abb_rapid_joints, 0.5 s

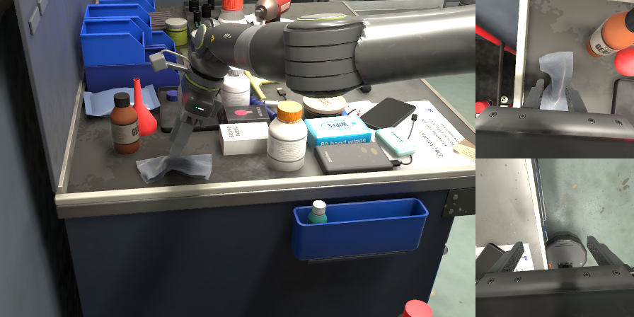R joints 60 -21 57 -5 -115 28, 596 65 992, 0 0 -100, 0 -100 0, 110. L joints -16 87 79 68 -69 81, 332 763 964, 0 38 -93, 100 0 0, 37. Torso joints 761. Camera -534 794 1496, 82 -14 -55, -15 -99 3
T_ROB_R: MoveAbsJ [60.4,-20.9,57.2,-4.6,-114.7,28.2], vmax, fine, tool0;
T_ROB_R: g_MoveTo 110.0;
T_ROB_L: MoveAbsJ [-16.4,86.8,78.7,67.7,-68.7,81.4], vmax, fine, tool0;
T_ROB_L: g_MoveTo 36.7;
Set_torso [760.7];

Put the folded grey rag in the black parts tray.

T_ROB_L: MoveAbsJ [-12.8,80.4,76.6,61.4,-70.2,79.6], vmax, fine, tool0;
T_ROB_L: g_MoveTo 36.6;
